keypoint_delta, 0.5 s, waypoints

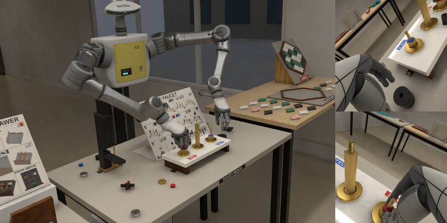R 36 616 1419, 15 97 21, 81 0 -58, 8, tips 16 33 134, 17 65 136, 7 49 67, -11 47 60. L 250 632 1707, 0 100 0, -31 0 95, 61, tips 12 -12 134, 25 -90 135, 7 -90 135, -11 -43 71. Base. Camera 717, -2 30 95, 100 6 0

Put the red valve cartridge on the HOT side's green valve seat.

R500500500495500504505500496t499495500i498505500m500500500r500500500 L500500500499500504501500495t500500500i500501500m500500500r500500500 B500500500
